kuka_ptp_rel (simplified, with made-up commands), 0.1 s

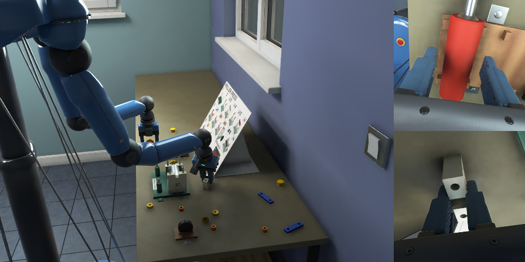R joints -9 14 74 9 -75 -36, 555 -103 32, 19 18 -97, -70 72 0, 21. L joints 9 3 92 0 -94 -118, 448 277 43, 0 1 -100, 95 -32 0, 57. Torso joints 756. Base. Camera -76 -1279 868, 41 81 -42, 89 -46 -3

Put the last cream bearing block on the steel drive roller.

R: GRIP(12.4)
